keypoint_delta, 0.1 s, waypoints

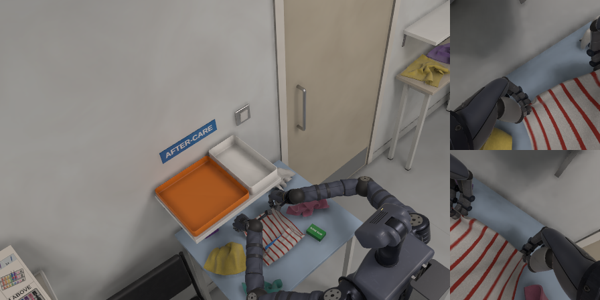R 27 1717 1249, -16 99 2, -63 -12 77, 0, tips 10 48 120, 19 54 125, 3 60 127, -13 49 122, -27 51 109. L -117 1719 1147, 2 99 17, 63 12 -77, 1, tips 15 -40 123, 20 -56 125, 4 -56 125, -12 -51 121, -28 -53 110. Base. Camera 1763, -9 71 70, 99 13 0

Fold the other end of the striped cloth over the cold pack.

R500499500501500499501500499t509523487i501481491m502486493r500501500l500500500 L501496498502501497497500504t500500500i500502499m500501499r500500500l500501500 B499500500
